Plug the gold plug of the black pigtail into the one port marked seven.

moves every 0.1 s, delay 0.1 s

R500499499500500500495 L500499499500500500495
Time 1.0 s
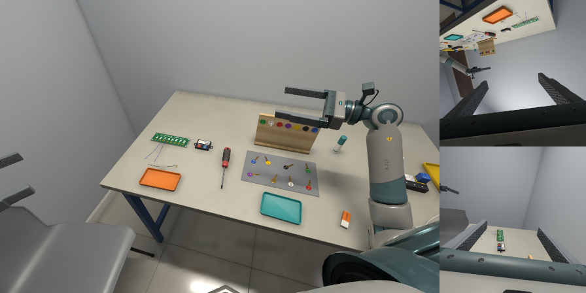C546 R548582381410507542542495591128e614634289 L384590318570507571429502571128e374636213

R498500499499500499500 L506503504500500501500
R494501500498499498493 L515508512499500503490
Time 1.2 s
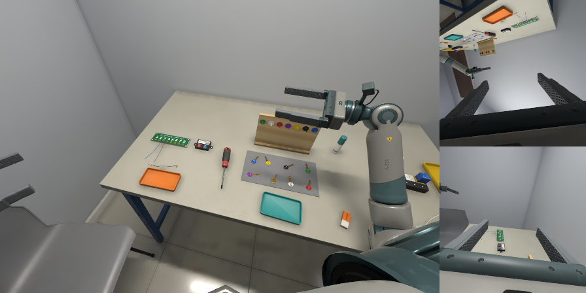C546 R548582381410507542542495591123e614634289 L384591318570507571429502571123e374636213

R488503502496498497500 L527515523499500507500
R483504504494498496492 L537521532498501510491
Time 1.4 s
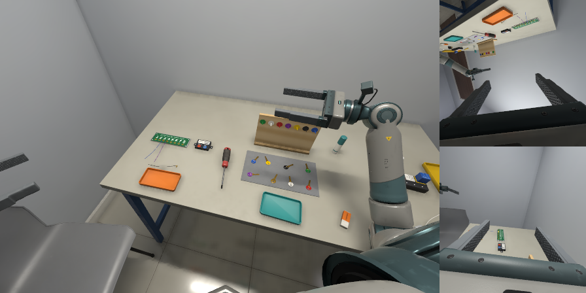C546 R547583381409508541541495591116e615633290 L386592320570509571429501571115e374636213

R480506505492497494500 L544526537497501513500e507504526
R478506504491496493491 L547529540497502516490e506503530
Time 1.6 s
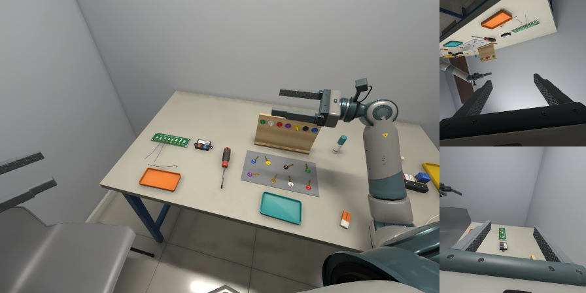C546 R544584382409512540540498592108e615632291 L392596325570513570430497571106e375637216

R476506504489495492500 L548530540496502518500e505500534
R475506504488495491491 L548531541496503521490e502496538
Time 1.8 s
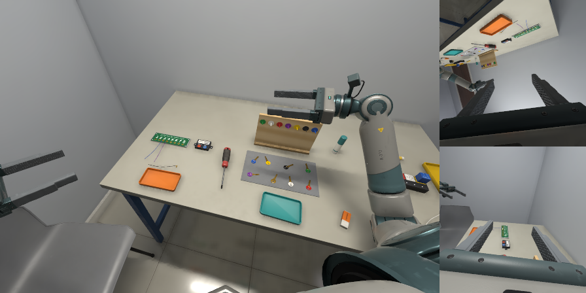C546 R539585383409519536537502593099e617627297 L402602333569523569431491572096e376637223

R474506505486495490500 L546531539495503522500e500492542
R475506505486495490492 L544530538495504524492e499489545
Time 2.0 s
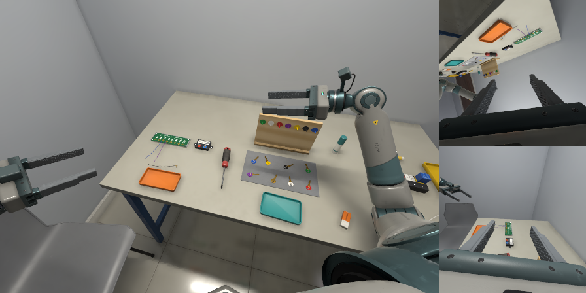C546 R536586384409524533535506594090e618625299 L408606339568530567433487573086e377637226

R476506505485495489500 L541528535494505524500e500487548
R477506504485494489492 L538527532494506524491
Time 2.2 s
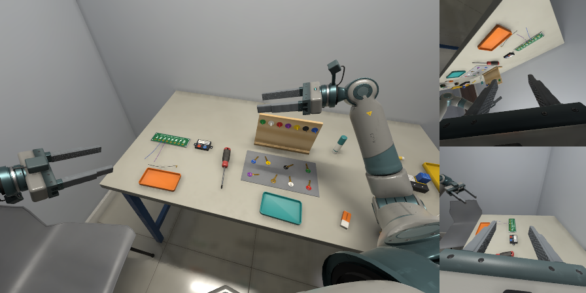C546 R531587385410534526532513594082e619618307 L416612346564543564438479576078e377635236

R477505504485494489500 L534526529493507523500
R478506504485494489493 L532525527493507523492
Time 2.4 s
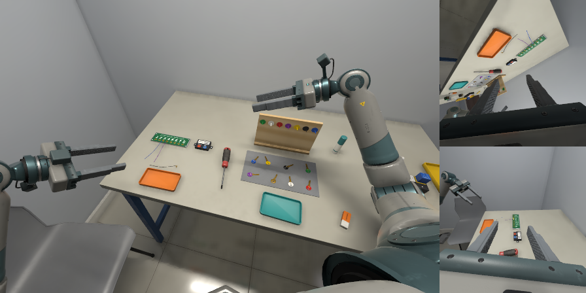C546 R527589386411541520530519594074e618613313 L422616351560553560444474579069e377632244

R478505504485495489500 L530524526493508523500
R478505503485495489492 L528523524493508523492
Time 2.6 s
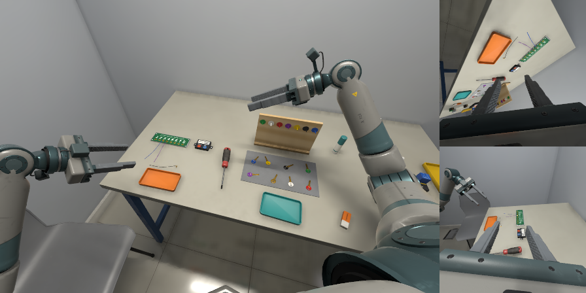C546 R524590386413547515528524593067e617611316 L426619354557561556450472582061e377631248

R478505503485495489500 L526522522492509522500
R478505503485495489493 L524522521492510522491
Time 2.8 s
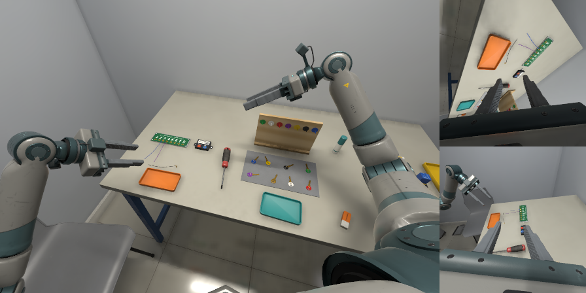C546 R520591387416554506527532591059e613605325 L432624359549572549459469586053e379626260

R477505504485494489500 L523522520491511521500
R477505504485494489492 L522522519491511521491
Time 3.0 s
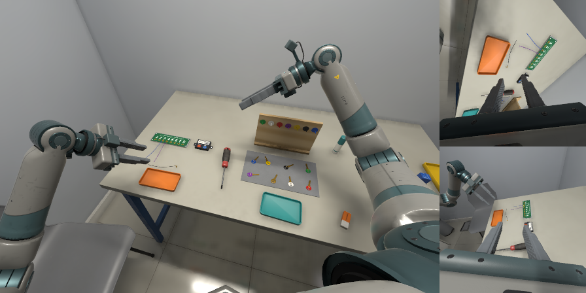C546 R517592388418558501527536589052e611603328 L435627362545578545466469589044e380624264

R477505504485495490500 L521521517490511520500
R477505504485495489491 L520521516490512520497
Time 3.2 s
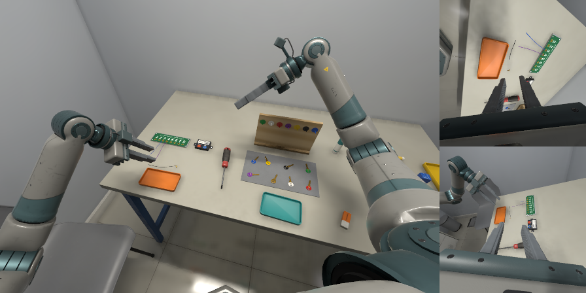C546 R514593389422562492526543587044e605600334 L438631365538584538475470592035e383620272

R476505503484495489500 L518521515490512519500
R475505504484494489490e461473530 L517521514490513518500
